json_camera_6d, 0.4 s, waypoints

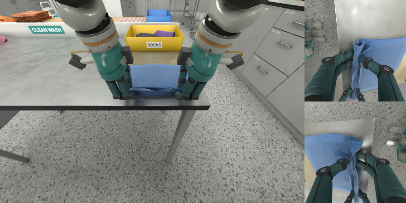R 87 -32 313, -10 47 88, 0 88 -47, 11, tips 0 -18 145, 12 10 146, -12 9 145. L -70 -32 313, 11 49 87, -1 -87 49, 9, tips 0 17 144, 12 -9 145, -12 -8 145. Base. Head 0 48. Camera 1036, 0 -67 -74
{"right": {"position": [0.087, -0.032, 0.313], "rotation": [0.995, 0.041, 0.086, 0.005, 0.883, -0.470], "gripper": 0.011, "thumb": [0.000, -0.018, 0.145], "index": [0.012, 0.010, 0.146], "middle": [-0.012, 0.009, 0.145]}, "left": {"position": [-0.070, -0.032, 0.313], "rotation": [-0.994, 0.058, 0.091, -0.006, -0.872, 0.489], "gripper": 0.009, "thumb": [0.000, 0.017, 0.144], "index": [0.012, -0.009, 0.145], "middle": [-0.012, -0.008, 0.145]}, "base": [0.000, 0.000, 0.000], "head": [0.000, 0.836]}

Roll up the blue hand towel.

{"right": {"position": [0.087, -0.029, 0.307], "rotation": [0.995, 0.041, 0.086, 0.005, 0.880, -0.476], "gripper": 0.044, "thumb": [0.000, -0.031, 0.146], "index": [0.012, 0.030, 0.147], "middle": [-0.012, 0.031, 0.147]}, "left": {"position": [-0.070, -0.027, 0.307], "rotation": [-0.994, 0.058, 0.091, -0.005, -0.872, 0.490], "gripper": 0.044, "thumb": [0.000, 0.031, 0.146], "index": [0.012, -0.030, 0.147], "middle": [-0.012, -0.029, 0.146]}, "base": [0.000, 0.000, 0.000], "head": [-0.001, 0.836]}
